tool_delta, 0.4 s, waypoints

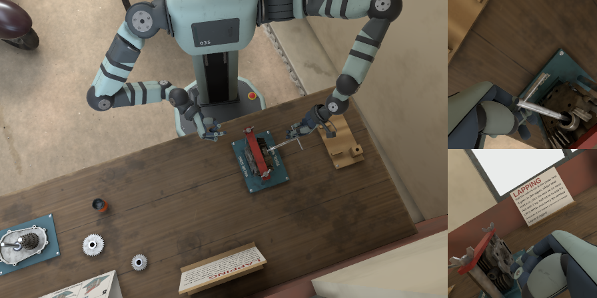R -28 1234 457, 97 17 -16, -16 1 -99, 0, tips 17 37 67, 15 40 104, 5 37 62, -8 34 55. L 187 1208 434, -92 27 -30, -24 -96 -13, 0, tips 12 -52 97, 18 -35 102, 4 -24 94, -9 -37 47. Base. Camera 1335, -2 95 31, 100 2 0

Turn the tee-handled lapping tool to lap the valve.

R500500501500500500500t500500500i500499500m500500500r500500500 L508479495502500607500t506481485i496514492m500501499r500501500 B500500500
